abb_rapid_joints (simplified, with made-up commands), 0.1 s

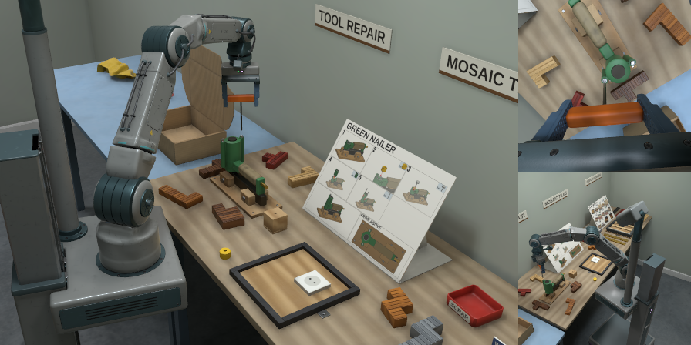R joints -55 36 -13 67 7 77 148, 466 444 279, 0 -1 -100, -97 26 0, 83. Torso joints 560. Base. Camera -5 -1241 980, 26 84 -48, 95 -30 0
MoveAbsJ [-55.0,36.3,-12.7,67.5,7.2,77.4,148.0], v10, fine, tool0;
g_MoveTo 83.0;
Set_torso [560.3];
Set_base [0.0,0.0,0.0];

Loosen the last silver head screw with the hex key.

MoveAbsJ [-55.9,36.4,-14.0,68.6,8.1,76.4,153.7], v60, fine, tool0;
g_MoveTo 73.0;
